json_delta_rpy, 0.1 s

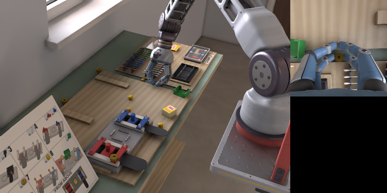R 722 -324 23, 0 37 -93, 100 -1 -1, 1, tips 18 -11 144, 18 6 143, -18 19 146, -18 -17 146. Camera 245 1003 899, 30 -77 -56, -91 -40 6

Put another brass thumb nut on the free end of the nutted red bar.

{"arm": {"grip": 0.06, "thumb": {"thumb_x": 0.0, "thumb_y": 2.5, "thumb_z": -1.8}, "index": {"index_x": 0.0, "index_y": -3.1, "index_z": -1.7}, "middle": {"middle_x": 0.0, "middle_y": -3.4, "middle_z": -1.8}, "ring": {"ring_x": 0.0, "ring_y": 2.3, "ring_z": -1.8}}}
